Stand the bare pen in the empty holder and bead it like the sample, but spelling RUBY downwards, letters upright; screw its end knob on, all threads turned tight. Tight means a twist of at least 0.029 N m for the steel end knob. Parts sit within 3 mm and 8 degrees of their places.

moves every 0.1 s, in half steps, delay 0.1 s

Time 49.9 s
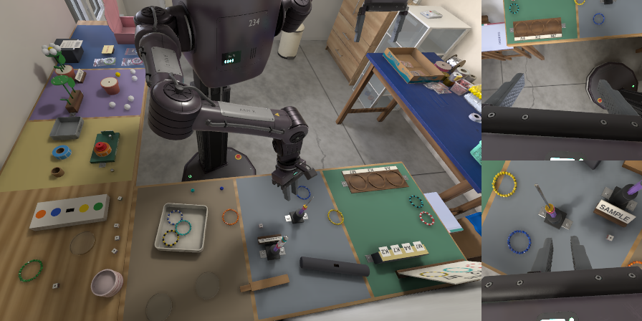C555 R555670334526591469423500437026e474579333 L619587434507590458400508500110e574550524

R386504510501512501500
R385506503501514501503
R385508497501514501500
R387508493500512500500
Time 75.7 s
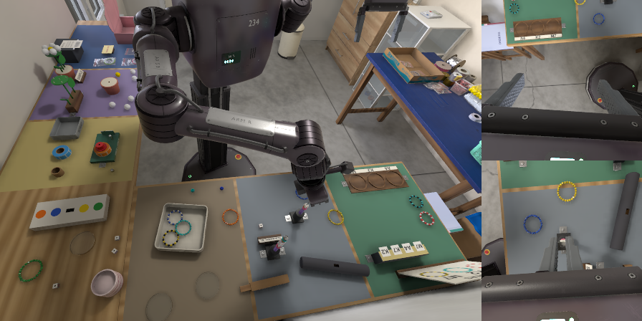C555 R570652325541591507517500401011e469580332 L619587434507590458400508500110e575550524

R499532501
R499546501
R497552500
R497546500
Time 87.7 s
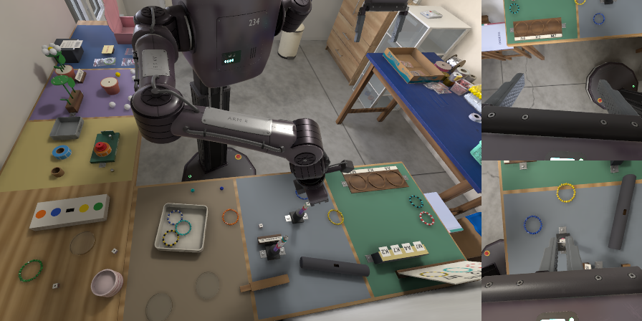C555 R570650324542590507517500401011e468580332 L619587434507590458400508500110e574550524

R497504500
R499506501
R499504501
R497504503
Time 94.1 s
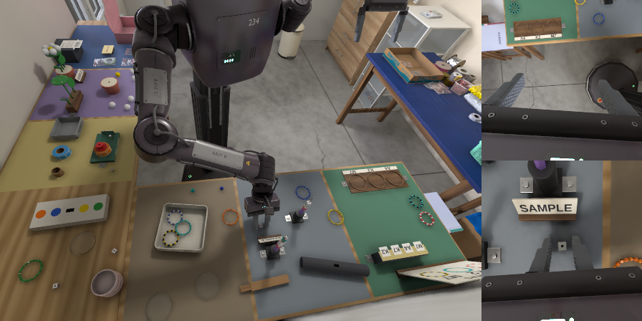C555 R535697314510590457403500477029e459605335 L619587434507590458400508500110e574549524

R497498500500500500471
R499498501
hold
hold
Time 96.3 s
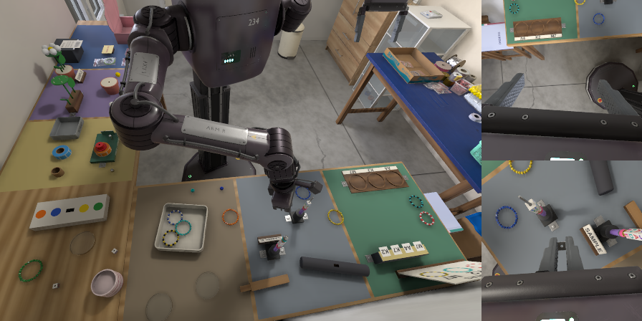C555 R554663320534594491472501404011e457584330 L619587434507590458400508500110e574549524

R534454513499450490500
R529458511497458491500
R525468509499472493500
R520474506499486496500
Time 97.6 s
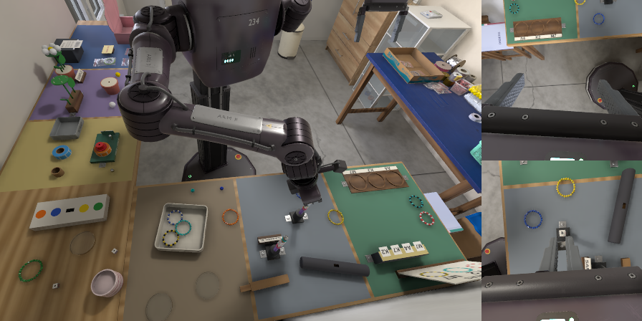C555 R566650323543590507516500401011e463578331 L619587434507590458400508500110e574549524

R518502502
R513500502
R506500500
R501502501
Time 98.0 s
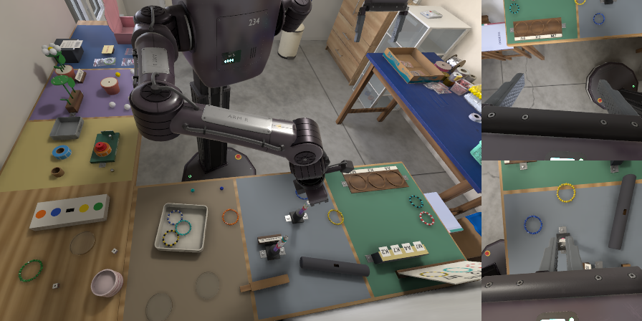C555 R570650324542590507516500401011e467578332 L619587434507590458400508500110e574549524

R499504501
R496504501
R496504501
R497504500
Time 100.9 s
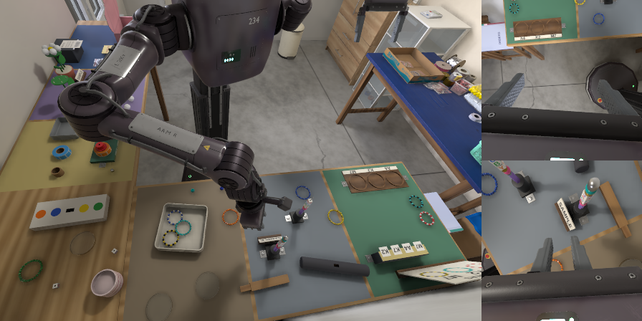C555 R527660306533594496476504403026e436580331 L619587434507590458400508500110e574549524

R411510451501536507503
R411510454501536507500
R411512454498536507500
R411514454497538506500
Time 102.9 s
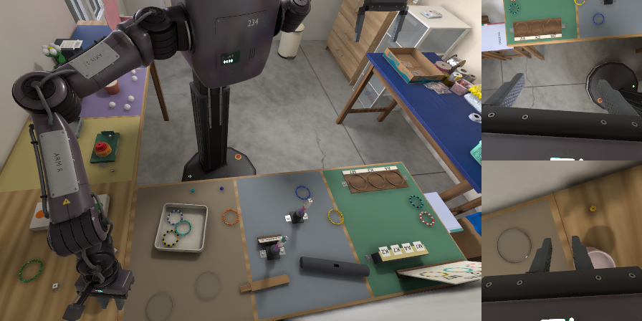C555 R429682254494591459401498510029e406587345 L618587434507590458400508500110e574550524

R429528468493518498500
R449524474496510498500
R470518482497504500500
R485508492
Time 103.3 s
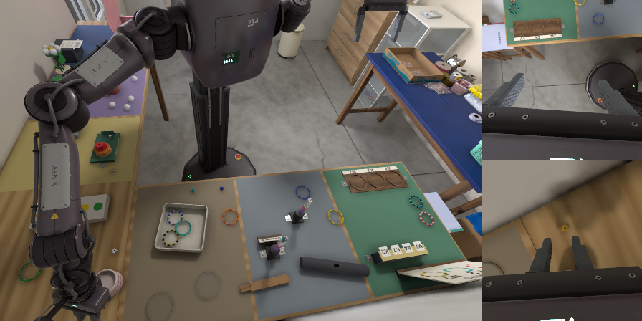C555 R415688247490589456403500522029e410591343 L618587434507590458400508500110e574550524

hold
hold
hold
R500498503
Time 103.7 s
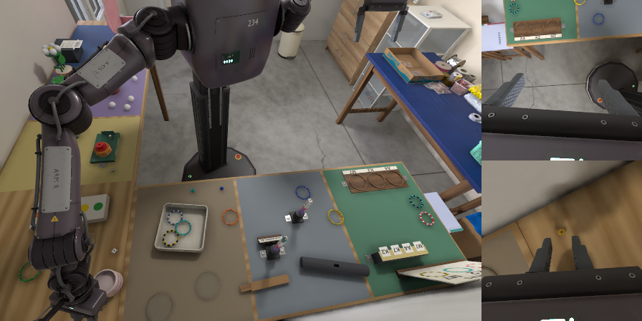C555 R414689246489589456403500523029e411592343 L618587434507590458400508500110e574550524

hold
hold
R501498504
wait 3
R499506493
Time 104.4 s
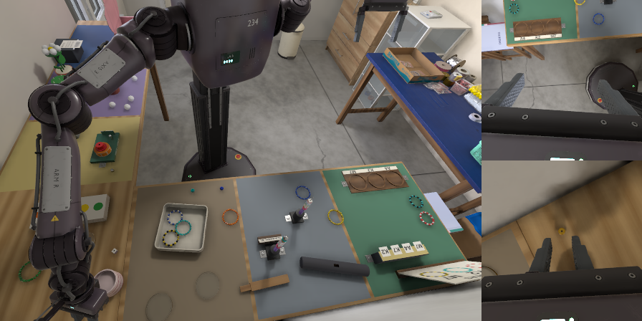C555 R414689246489589456403500523029e411592343 L618587434507590458400508500110e574550524

R496518484
R496526481
R494528479
R495524483
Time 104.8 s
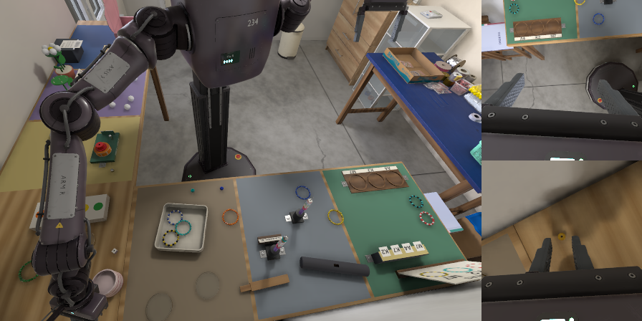C555 R413693243489589456403500523029e417596340 L618587434507590458400508500110e574550524

R499518490
R500508497
hold
hold
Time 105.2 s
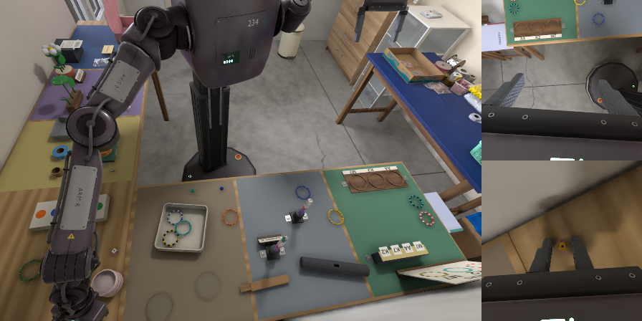C555 R413697240490589456403500523029e426601338 L619587434507590458400508500110e574550524

R500498503499500499471
R500498503
hold
hold
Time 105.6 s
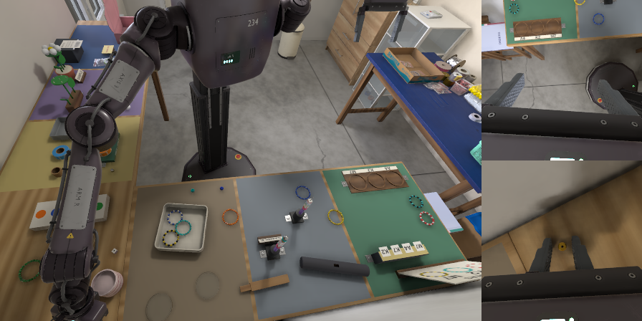C555 R413697240490589456403500523023e425601338 L618587434507590458400508500110e574550524

hold
hold
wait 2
R501476504
R507452507
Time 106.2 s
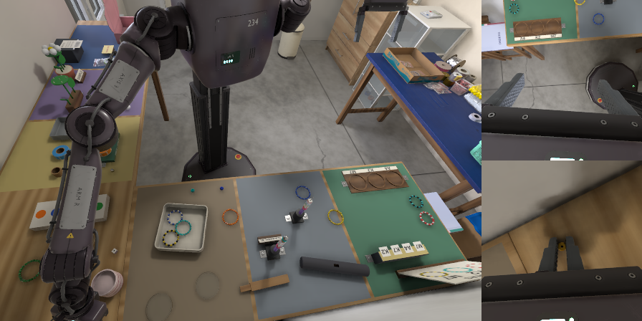C555 R413697240490589455403500523012e425601338 L619587434507590458400508500110e574550524

R525434518500498500500e449442509
R550428530503494500500e448442518
R569434542503488500500
R583444548503484500500
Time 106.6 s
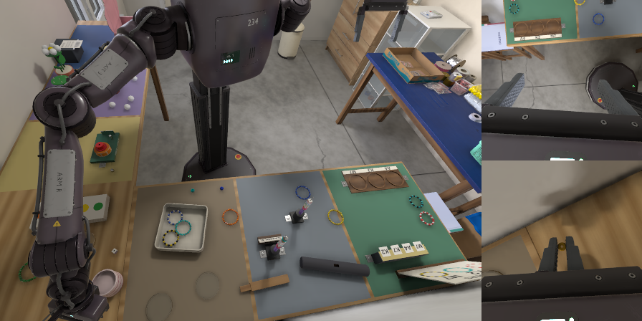C555 R418685243491589456402500521012e413590341 L618587434507590458400508500110e574550524

R590454550503482500500
R593462550503482500500
R594466552503482500500
R593470553503482500500
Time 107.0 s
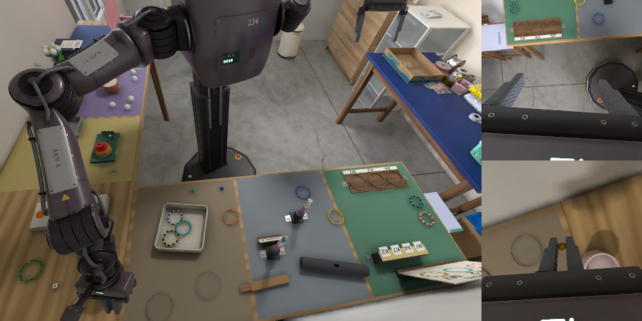C555 R438674254496590456400499508012e406585345 L619587434507590458400508500110e574550524

R594472554504482499500
R594474554503482500500
R594476554501484499500e517488486
R594478554501484499500e520490484
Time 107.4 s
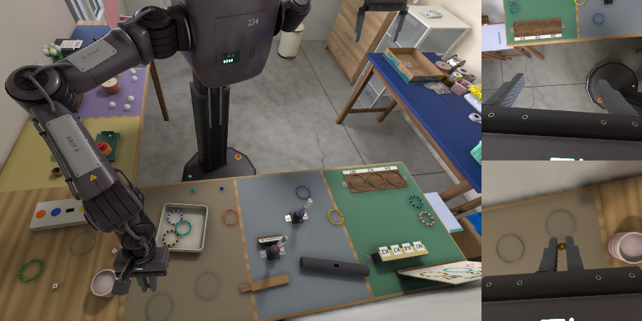C555 R458668266502591458400499494012e406583345 L619587434507590458400508500110e574550524

R594478554501482499500
R594480554501482499500
R593480553500482500500
R593480553500482500500
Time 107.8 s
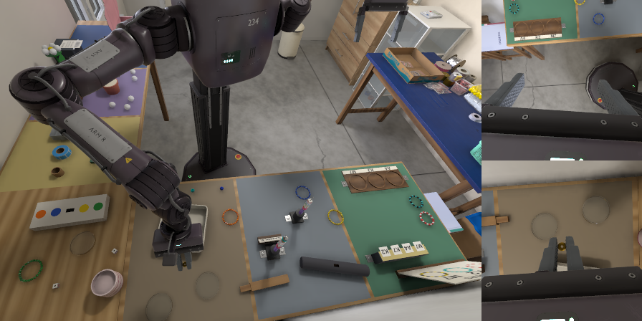C555 R480663277508591459402500481012e411582341 L619587434507590458400508500110e574550524

R594482554500482500500
R593482556500482500500e552494474
R593482556500482500500e558494474
R593484556501482499500e562492475
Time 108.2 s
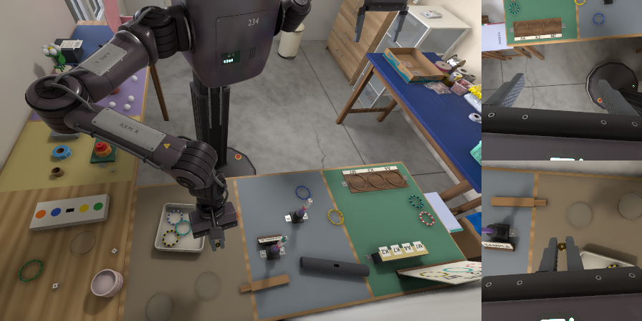C555 R501659289514591460405500467012e421582336 L619587434507590458400508500110e574549524

R596484556500482497500
R594482554499484499500
R593484556499484499500
R593484556499482499500
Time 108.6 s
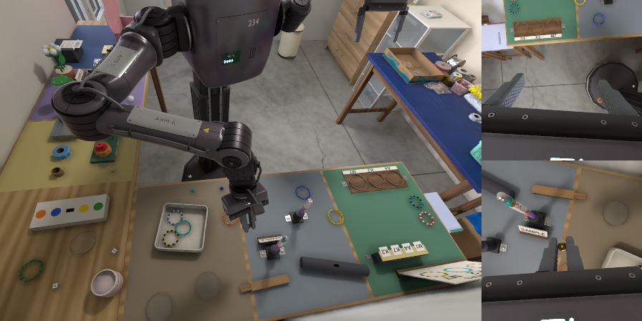C555 R522656302519591462411500455012e436581331 L619587434507590458400508500110e574550524

R593486556499482499500
R591486554497482497500
R591486554497482497500
R590484553497484497500
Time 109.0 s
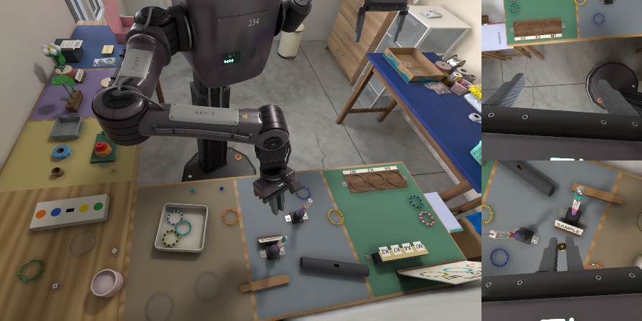C555 R543653314525590464418500443012e453580330 L619587434507590458400508500110e574550524

R583486548497488500500
R569488542499492499500e575486513
R553492533e556480513
R533494521e543476511
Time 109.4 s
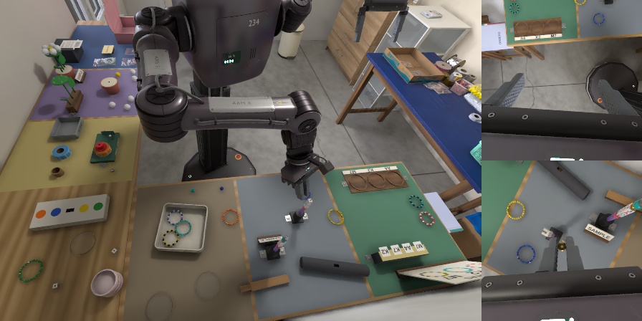C555 R561651324529589465423500436012e471579332 L619587434507590458400508500110e574550524

R514496509500500500500
hold
R497498500
hold
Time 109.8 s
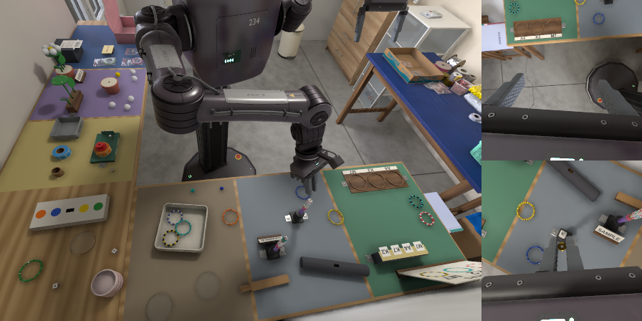C555 R567650327529589465424500435012e476575334 L619587434507590458400508500110e574550524

hold
hold
hold
hold
R494498500
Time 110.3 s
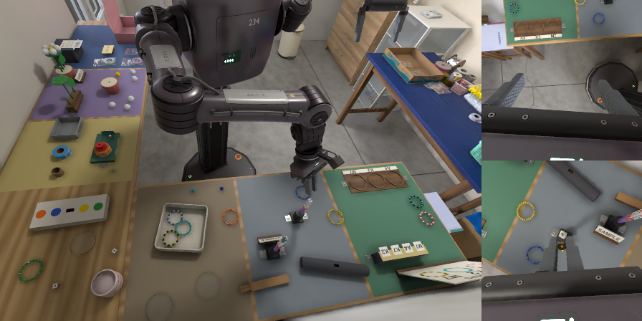C555 R567650327529589466424500435012e476575334 L619587434507590458400508500110e574550524

hold
hold
hold
R503498494
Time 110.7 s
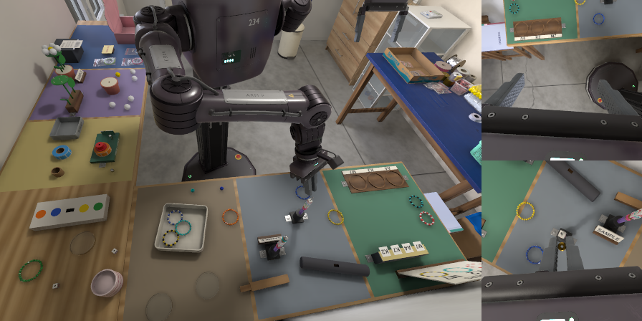C555 R567650327529589466424500435012e476575334 L619587434507590458400508500110e574550524

R508500488
R509500486
R509500486
R506500492
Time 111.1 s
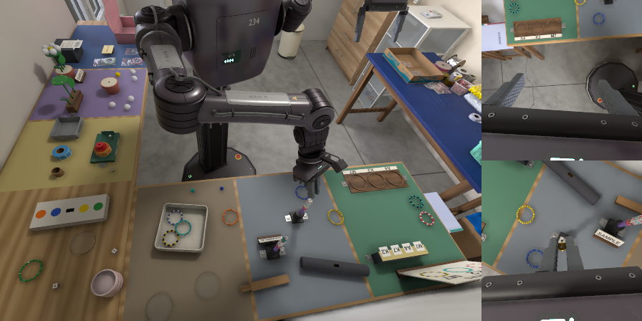C555 R569650325529589466424500435012e477576335 L619587434507590458400508500110e574550524

R502500496
R500502497
R499504499
R496504501
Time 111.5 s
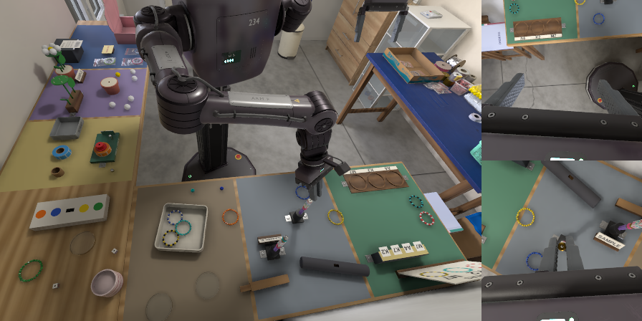C555 R570651323529589466424500435012e478576335 L619587434507590458400508500110e574550524

R496504501
R499504501
R499504501
R496502501
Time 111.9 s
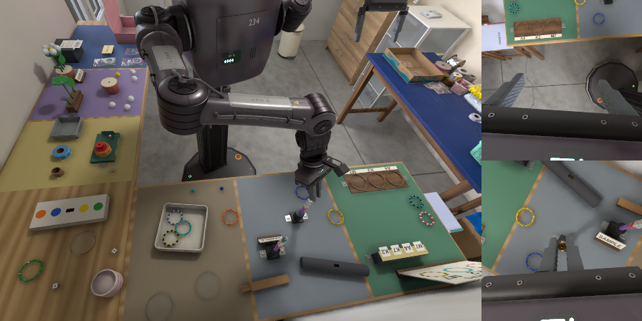C555 R570652323529589466424500435012e478576335 L619587434507590458400508500110e574550524

R496500501
hold
hold
R497510500
R497522500
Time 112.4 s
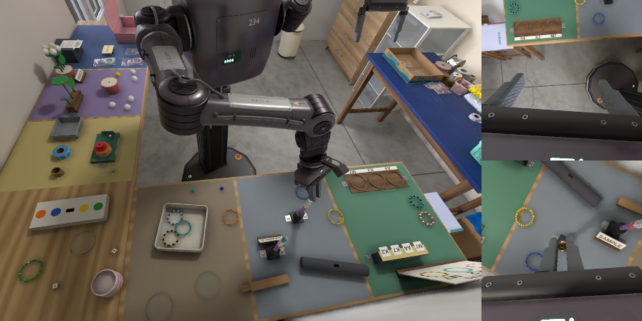C555 R570652323529589466424500435012e478577335 L619587434507590458400508500110e574550524

R497524500
R497518500499500499515
hold
hold
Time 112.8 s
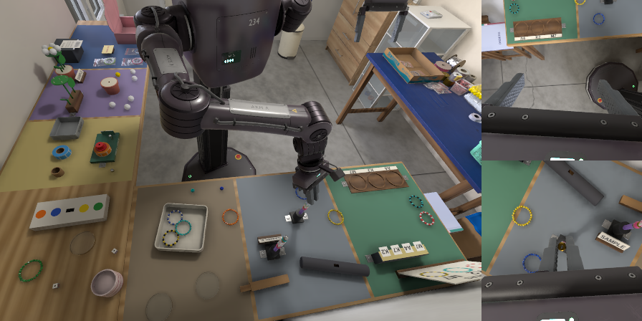C555 R570658323529589465424500435012e478579335 L619587434507590458400508500110e574550524

R497498503
hold
hold
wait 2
R484496515
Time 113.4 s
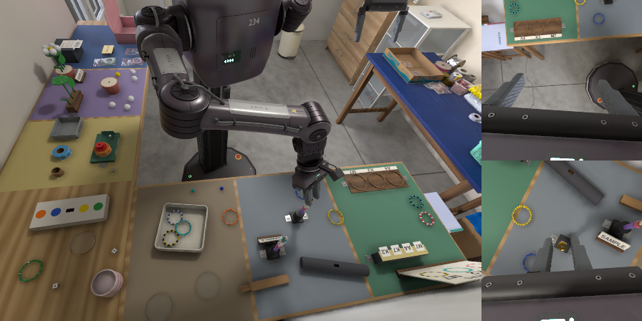C555 R570658323530589465424500435027e478579335 L619587434507590458400508500110e574550524

R466492534
R443494545500502500500
R423500550501504501500
R408510542501508501500e451494485
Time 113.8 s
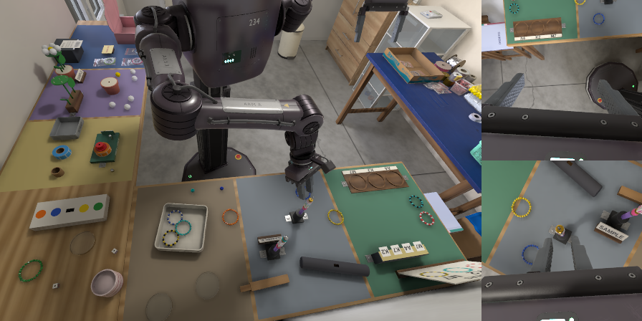C555 R564657329529589465423500436027e473579333 L619587434507590458400508500110e574550524

R401518532503512500500e448478488
R397524525504512502500e441488489
R397528522503512503500e439508491
R396532520501514501500e437514493
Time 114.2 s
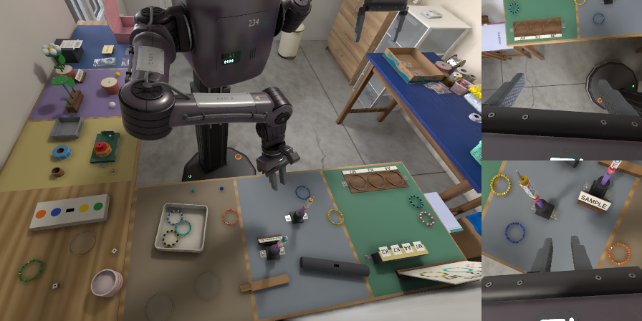C555 R543660337526590464419501442027e461577330 L619587434507590458400508500110e574550524

R397534519501512501503e434514499
R398534516501512501500e429516503
R398534516501512501500e425516507
R399536518501512501500e422516510
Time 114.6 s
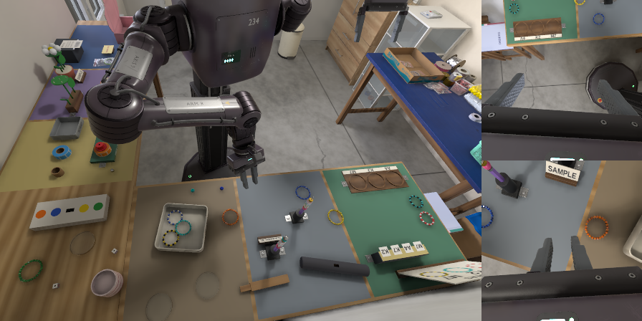C555 R520668341522590463414500450027e445580330 L619587434507590458400508500110e574550524

R399536518501514501500
R400536519503514500500
R402538520501512501500
R403538522501512501500
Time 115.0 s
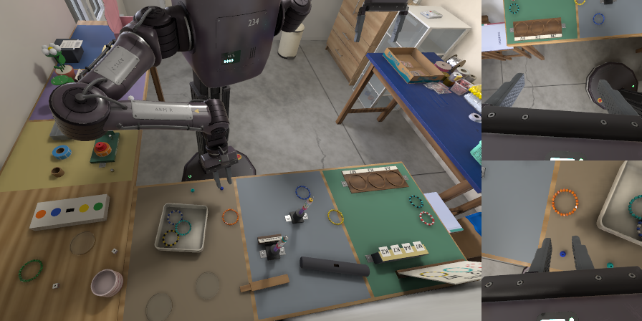C555 R498676345518591462409501459030e426584334 L619587434507590458400508500110e574550524

R406538522501512501500
R414536522500510500500e385508588
R427532521500508500500e393506594
R444524514e426496577
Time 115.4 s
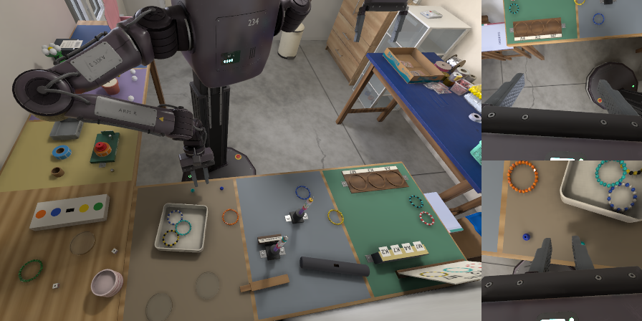C555 R478685349513591462406500467030e402587349 L619587434507590458400508500110e574550524

R464516509e458492552
R484508504
hold
hold
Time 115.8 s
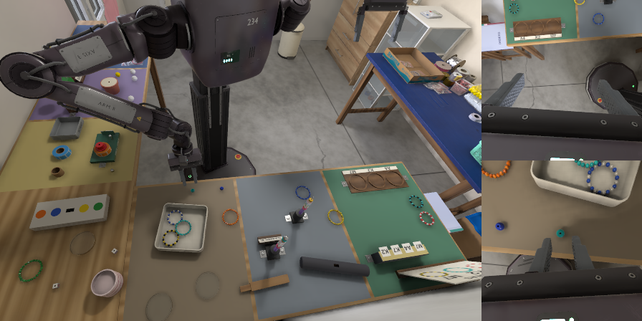C555 R469689352512591461405500469030e391586361 L619587434507590458400508500110e575549524

hold
hold
hold
hold
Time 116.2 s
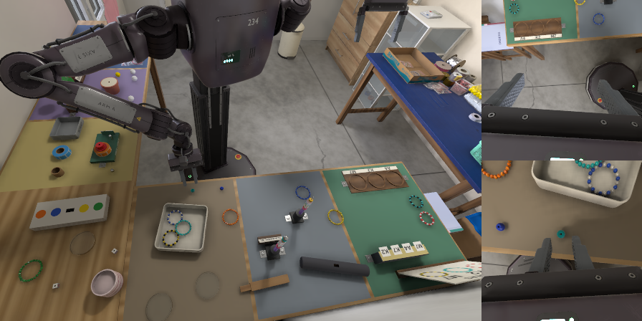C555 R469689351513591461405500469030e390586361 L619587434507590458400508500110e575549524

R501498501
hold
hold
hold
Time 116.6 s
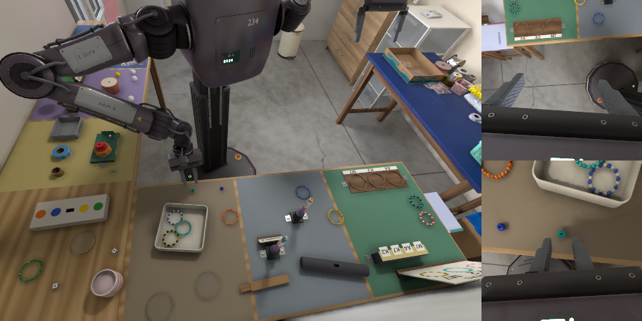C555 R469688351513591461405500469030e391586361 L619587434507590458400508500110e575549524

R500510497
R502520490
R505526485
R505530485
R503528489
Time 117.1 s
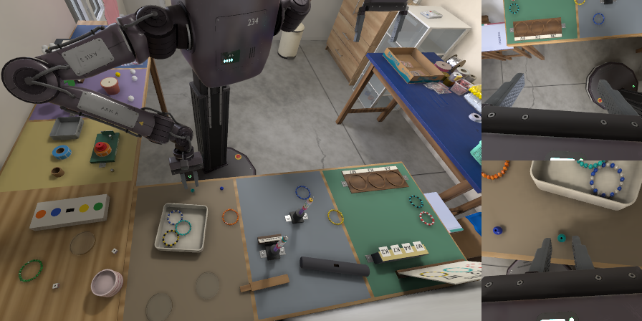C555 R470692349513591461405500469030e393588358 L619587434507590458400508500110e575549524

R502520493
R500510497
hold
hold
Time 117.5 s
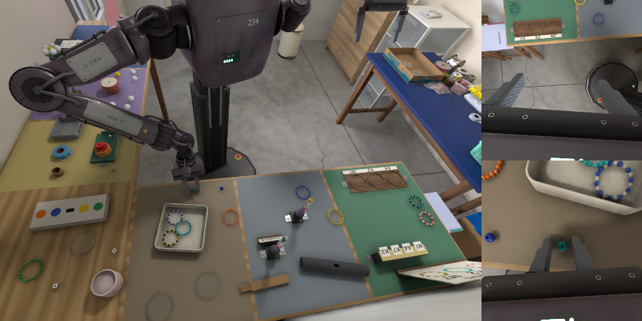C555 R471697347513591461405500469030e396590355 L619587434507590458400508500110e575550524

R499498501500502500470
hold
hold
hold
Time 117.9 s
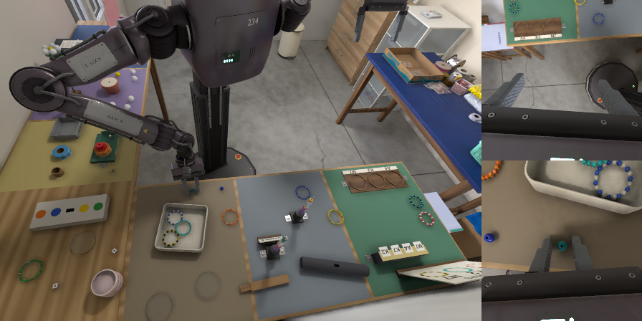C555 R471697347512591461405500469030e396590355 L619587434507590458400508500110e575549524

hold
hold
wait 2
R500482500
R507462499500498500500
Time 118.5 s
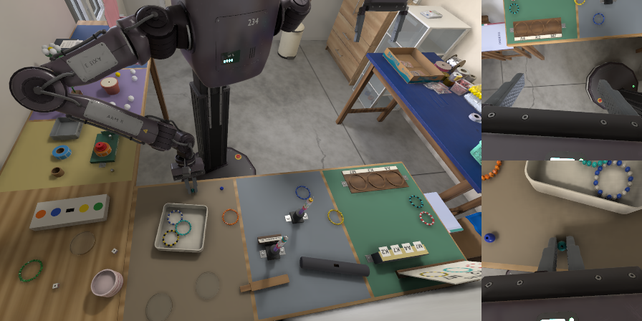C555 R471697347512591461405500469014e396590355 L619587434507590458400508500110e575549524

R529452493500494500500
R553450484501490501500
R572448477501486501500
R583448475501482501500e582500432
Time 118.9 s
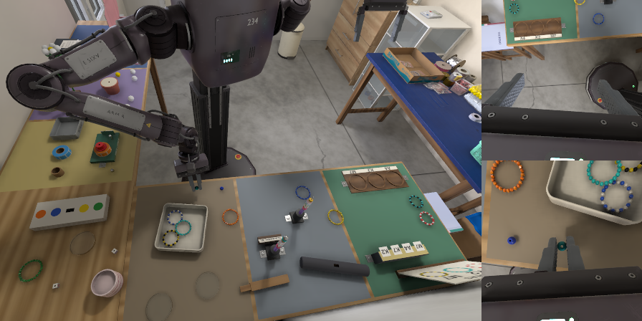C555 R477687345514592462406500465014e399589352 L618587435507590458400508500110e575549524

R590450476501480501500
R591452481501480501500
R593452485501480501500
R593452485500480500500
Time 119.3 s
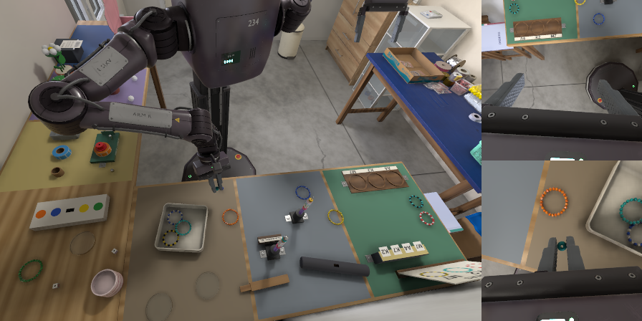C555 R497676340519592466413500452014e417588339 L619587434507590458400508500110e575550524

R593454485500480500500
R593454485500478500500
R592454488499478499500
R594454489499480499500e574476486
